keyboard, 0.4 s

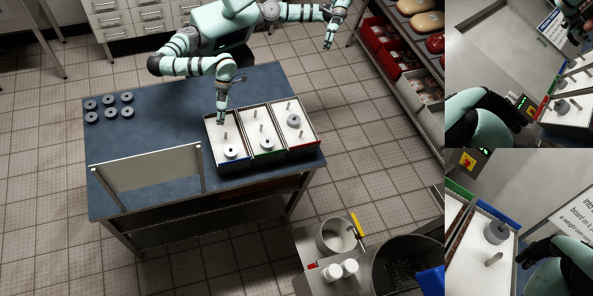R 5 1063 768, 0 100 0, -20 0 -98, 65, tips 13 1 105, 18 78 106, 4 78 105. L 438 959 1052, -13 90 -42, 28 44 85, 24, tips 12 -21 105, 18 -57 105, 4 -57 105. Base. Camera 2075, 0 87 50, 100 0 0

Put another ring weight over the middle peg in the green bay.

L> d11 w28 q4 B 4 17 -3.9
